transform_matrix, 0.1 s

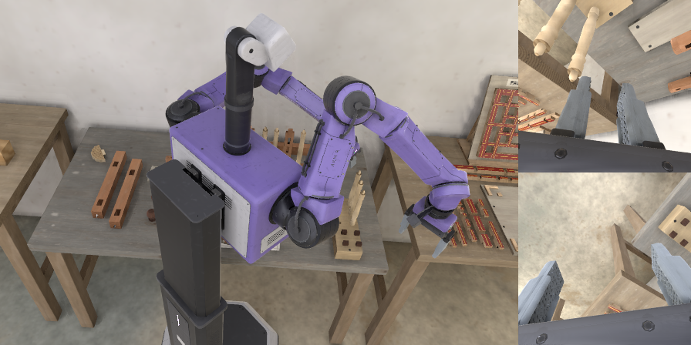R 353 -414 390, 0 0 -100, 0 100 0, 94. L 576 -23 270, 41 -6 -91, 5 100 -4, 30. Base. Camera -478 -581 1276, 52 49 -69, 73 -68 7
right matrix: -1.000 0.000 0.000 0.353 0.000 1.000 -0.001 -0.414 0.000 -0.001 -1.000 0.390; gripper: 0.094
left matrix: -0.911 0.055 0.409 0.576 0.033 0.998 -0.061 -0.023 -0.412 -0.042 -0.910 0.270; gripper: 0.030
base: 0.000 0.000 0.000

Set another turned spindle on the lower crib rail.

right matrix: -1.000 0.000 0.000 0.353 0.000 1.000 0.000 -0.414 0.000 0.000 -1.000 0.390
left matrix: -0.855 0.254 0.453 0.579 0.223 0.967 -0.122 -0.059 -0.469 -0.003 -0.883 0.257
